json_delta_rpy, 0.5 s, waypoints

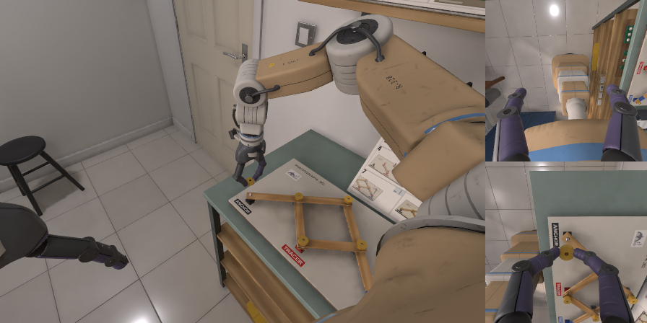R 438 -385 123, 0 0 -100, -5 -100 0, 19, tips 0 -17 146, 0 18 146. L 283 48 350, -1 0 -100, 0 -100 0, 126, tips 0 75 146, 0 -74 147. Base. Head -40 42. Camera 81 -56 638, 57 -48 -67, -64 -77 0

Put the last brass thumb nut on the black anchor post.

{"right": {"position": {"x": 0.4, "y": -2.1, "z": -26.2}, "rotation": {"roll": -0.1, "pitch": 0.4, "yaw": 0.0}, "grip": 0.03, "thumb": {"thumb_x": 0.0, "thumb_y": 10.4, "thumb_z": -4.0}, "index": {"index_x": 0.0, "index_y": -16.5, "index_z": -6.6}}, "left": {"position": {"x": 0.4, "y": -0.2, "z": -0.1}, "rotation": {"roll": 0.0, "pitch": 0.1, "yaw": 0.0}}, "base": {"forward": 0.1, "left": 0.0, "turn_left": 0.0}, "head": {"pan": 0.1, "tilt": 0.0}}
